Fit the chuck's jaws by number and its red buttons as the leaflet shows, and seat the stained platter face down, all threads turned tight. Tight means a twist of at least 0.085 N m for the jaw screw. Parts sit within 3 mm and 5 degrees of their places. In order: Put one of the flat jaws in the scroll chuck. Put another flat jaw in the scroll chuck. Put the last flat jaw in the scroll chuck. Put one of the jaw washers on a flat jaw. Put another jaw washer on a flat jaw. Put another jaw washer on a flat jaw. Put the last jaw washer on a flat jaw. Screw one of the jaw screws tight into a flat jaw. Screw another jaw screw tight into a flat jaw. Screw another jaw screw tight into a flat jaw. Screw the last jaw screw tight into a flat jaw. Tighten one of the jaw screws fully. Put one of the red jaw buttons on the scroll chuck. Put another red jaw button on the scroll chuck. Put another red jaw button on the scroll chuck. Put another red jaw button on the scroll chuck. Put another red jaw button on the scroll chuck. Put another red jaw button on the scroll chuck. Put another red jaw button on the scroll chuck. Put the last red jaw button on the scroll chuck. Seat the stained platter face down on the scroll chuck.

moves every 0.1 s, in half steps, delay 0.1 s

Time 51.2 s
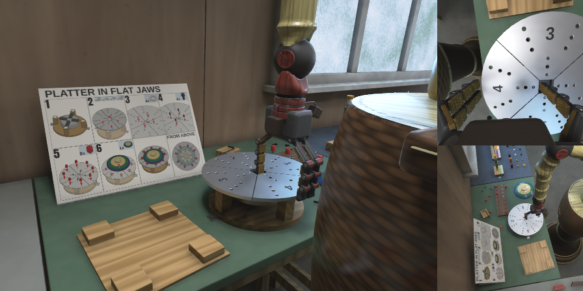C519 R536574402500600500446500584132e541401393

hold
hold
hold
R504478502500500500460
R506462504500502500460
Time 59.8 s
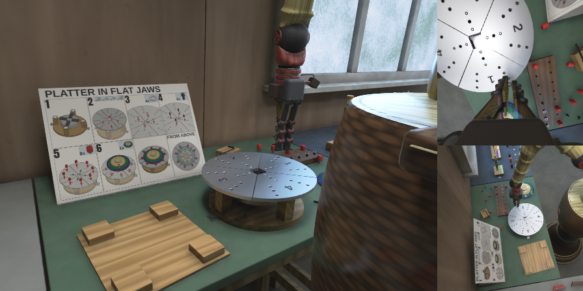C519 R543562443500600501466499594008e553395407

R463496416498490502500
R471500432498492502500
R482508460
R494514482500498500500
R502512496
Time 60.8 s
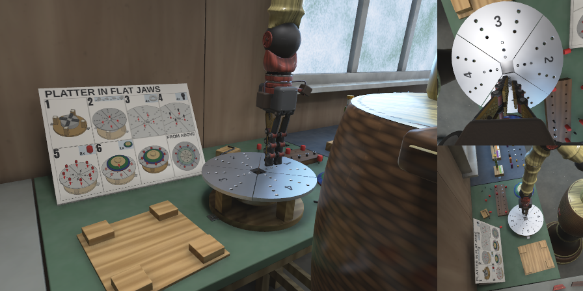C519 R534565424500600500459500591008e543393402

hold
R504498500
hold
R504498500
hold
hold
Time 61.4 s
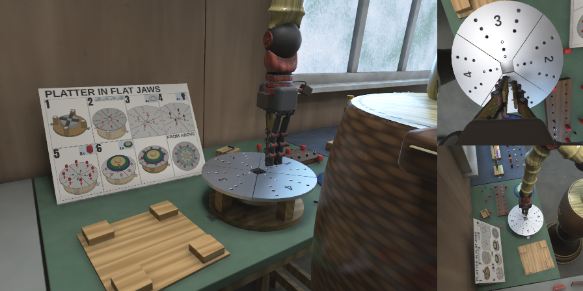C519 R534565424500600500459500591008e543393403

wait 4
R504504502
R506510504
R506512502
R504508502
R502504498
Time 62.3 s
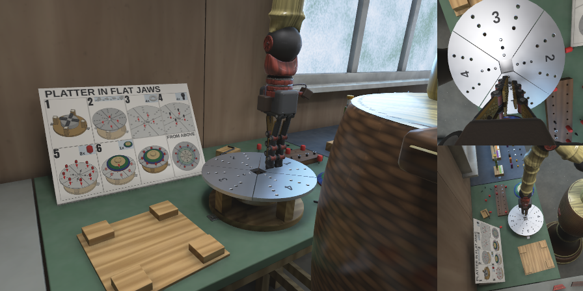C519 R535567425500600500459500591008e543395404

hold
hold
hold
R502498500500500502509
hold
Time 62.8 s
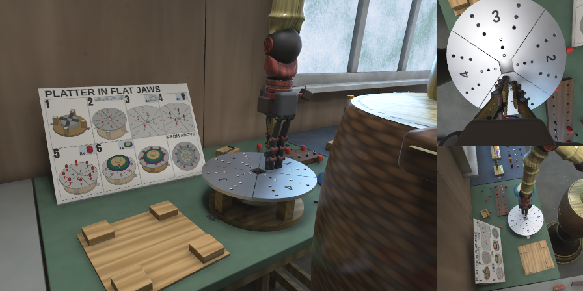C519 R535568425500600500459500591008e543396405

hold
R502496498
hold
hold
hold
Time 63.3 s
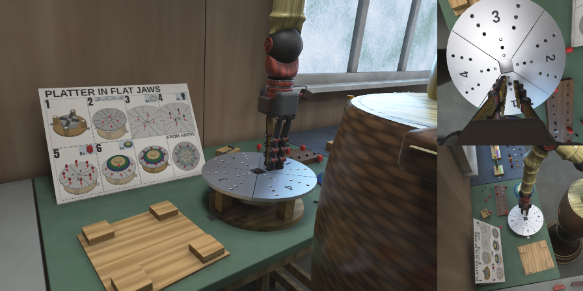C519 R535568425499600500459500591018e543396405

hold
R502480500500500500505
R506462508
R522462538500502500500
R539476566500504500500
R553492591498506500500
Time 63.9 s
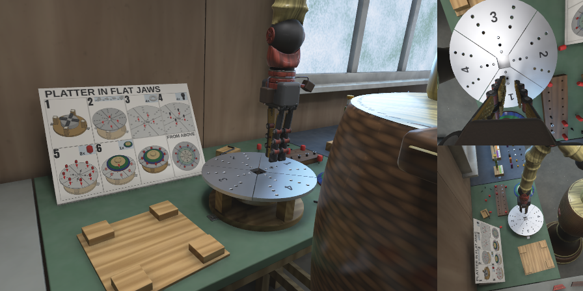C519 R537562429500600500459499591023e546392402

R559496601500506500500
R559498605500506500500
R559496601502506498500
R557496601502506498500
R557496599502506498500
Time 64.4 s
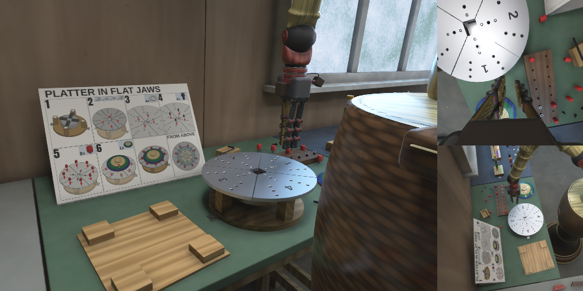C519 R551562455500600499464501593023e559396410

R557496601
R557498601502504500500
R555502599502506500500
R553508595502506500500
R543528578502506498500
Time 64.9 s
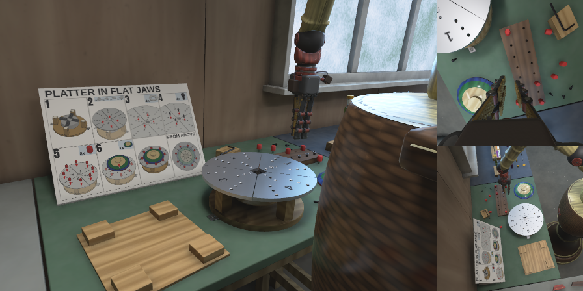C519 R566562480499600499468501595023e569406419

R533552558502506498500
R520566536
R512564522502504500500
R506550508
R502534500
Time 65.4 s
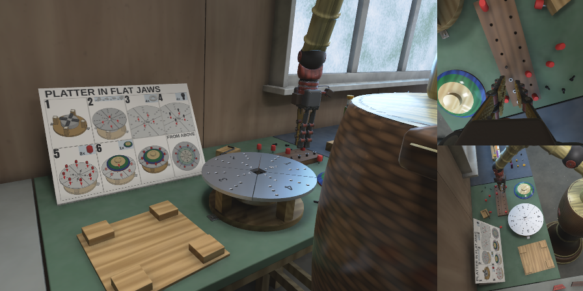C519 R573576493500600499472501596023e574422427

R498514498
hold
R498496498
hold
hold
hold
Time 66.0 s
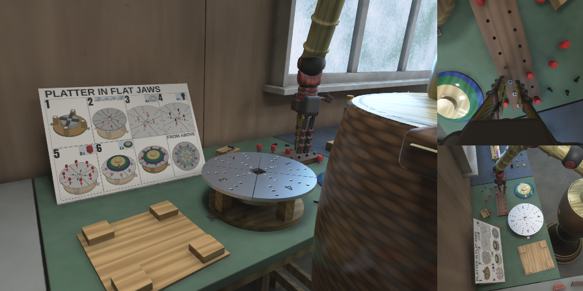C519 R573579493500600500472500596023e574426429

hold
R498494496
R496494494
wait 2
R500496498
hold
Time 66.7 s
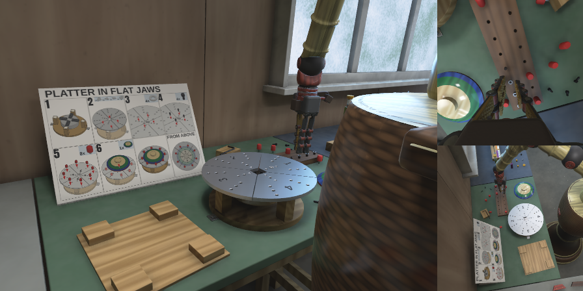C519 R572579492500600500472500596023e574426429

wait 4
R500508500502500498500
R502520500
R502524498
R502518500
R500508498
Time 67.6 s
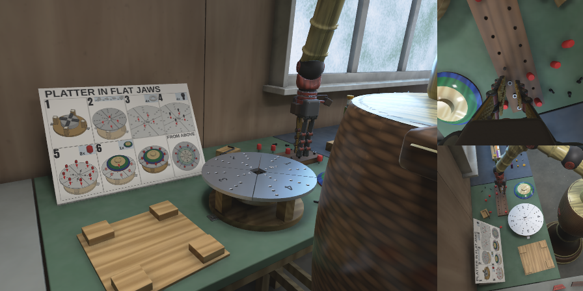C519 R573583493500600500472500596023e574429430

hold
hold
R500496498500500500487
R500496498
hold
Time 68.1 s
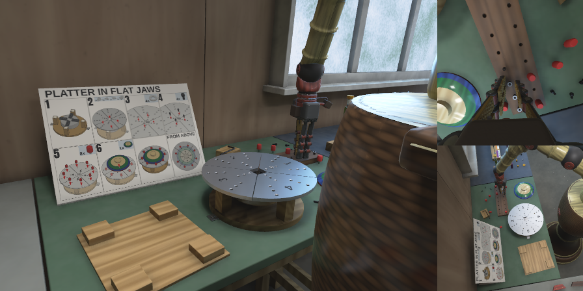C519 R573584493500600500472500596023e574430430

hold
hold
hold
R498496496500500500497
hold
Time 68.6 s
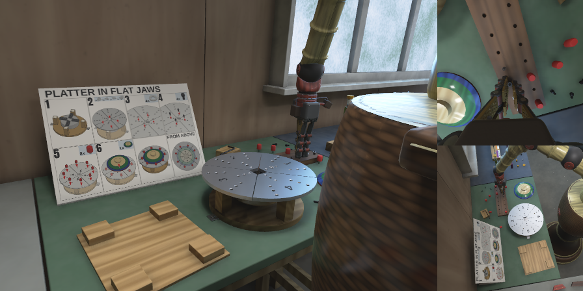C519 R573584493500600500472500596009e574430430

hold
R500496498
hold
hold
hold
R500496496502500500514
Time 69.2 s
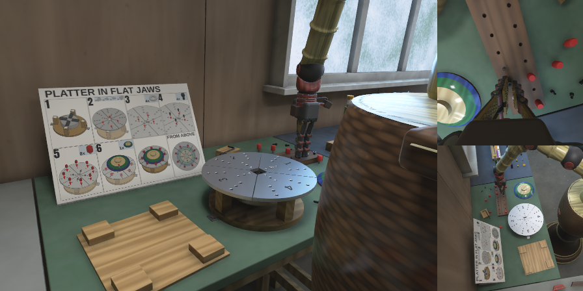C519 R573584493500600500472500596008e574430430

hold
hold
R498496498
hold
hold
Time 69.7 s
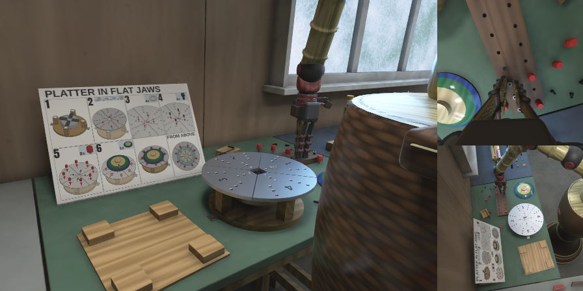C519 R573584493500600501472499596020e574430430

hold
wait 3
R500482498
R500466498
R500458498500500500500
R498464494
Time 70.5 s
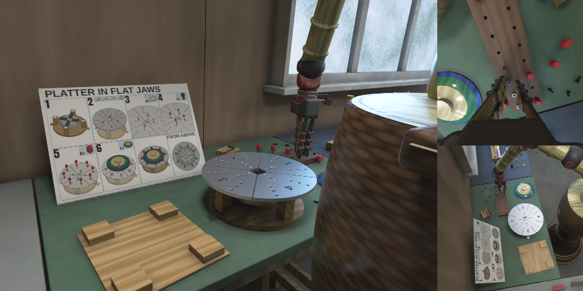C519 R573580493500600501472499596023e574427429

R498478494498500500500
R496492496
R498508494
R498512496
R500508496
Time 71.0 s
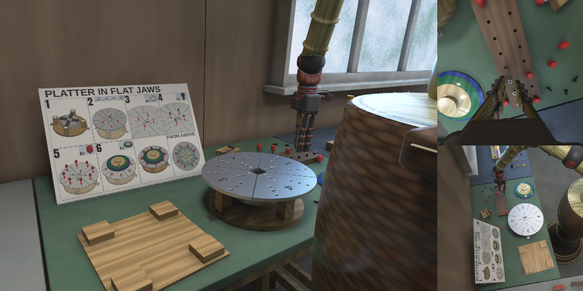C519 R572579492500600500472500596023e574425428

hold
R500496498
hold
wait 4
R500508498
R500518500
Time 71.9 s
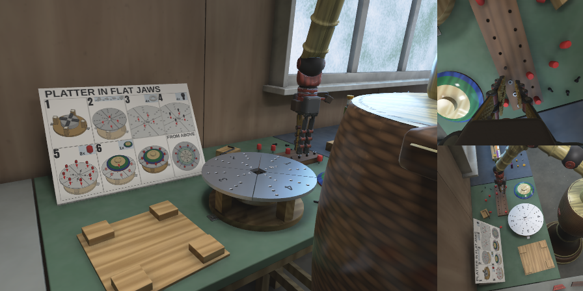C519 R573580493500600500472500596023e574426429

R502524500
R500518500
R500510496
hold
hold
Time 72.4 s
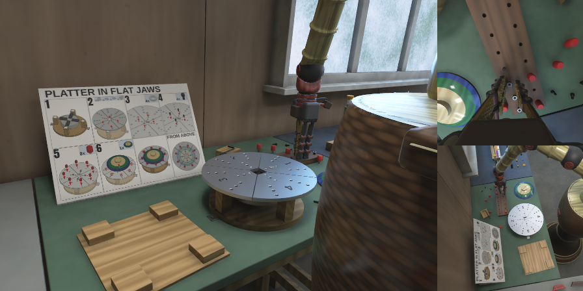C519 R573585493500600500472500596023e574430430

R500494498502500502487
hold
R500496498500500500500
hold
hold
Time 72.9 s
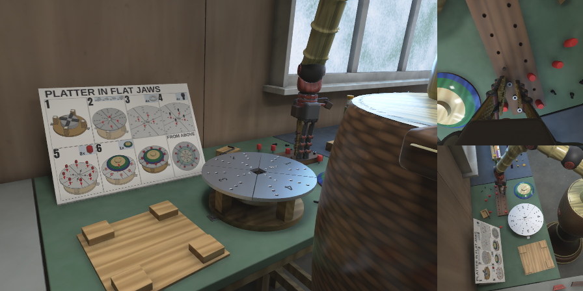C519 R573585493499600500472500596023e575430430

hold
hold
R500496496500500500497
hold
hold
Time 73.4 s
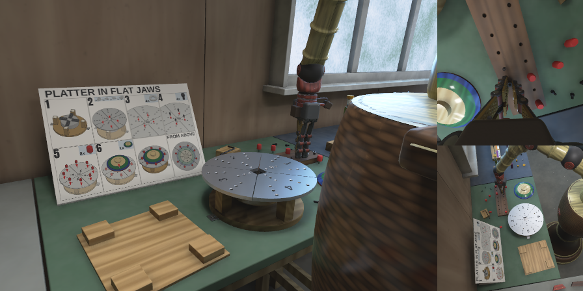C519 R573585493500600500472500596009e574430430

R498496498
hold
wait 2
R500496498500500500514
hold
hold
